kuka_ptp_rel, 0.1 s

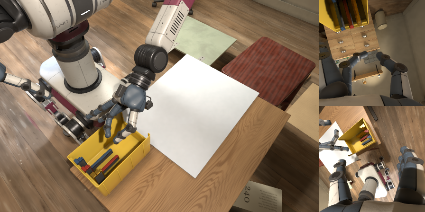R joints 171 94 68 142 109 100 -11, 400 -343 1013, 31 10 -94, -41 -88 -23, 126, tips 0 -75 145, 23 74 147, 0 74 147, -23 74 147. L joints 129 6 58 96 85 0 92, 585 -216 921, 16 -86 -49, 95 -1 32, 20, tips 0 20 145, 23 -102 130, 0 -18 147, -23 -102 130. Torso joints 107. Camera 881 -363 1485, -38 43 -82, 76 66 0

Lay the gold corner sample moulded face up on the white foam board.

R: PTP_REL {A1 0.18, A2 0.22, A3 0.22, A4 0.17, A5 0.20, A6 0.24, A7 0.06}
L: PTP_REL {A1 -1.37, A2 1.02, A3 2.01, A4 0.31, A5 -0.09, A6 2.05, A7 -1.50}
L: GRIP(20.0)
